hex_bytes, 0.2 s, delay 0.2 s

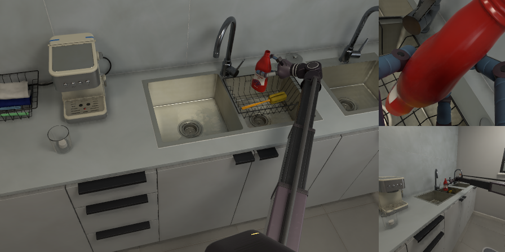R 411 1041 1278, -74 39 54, 58 -3 82, 46, tips 0 -41 146, 22 17 145, -18 15 144. Camera 1140, 4 76 65, 100 -5 0

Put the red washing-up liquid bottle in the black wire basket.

7147F98648007F7801C77800800800800800800800800800
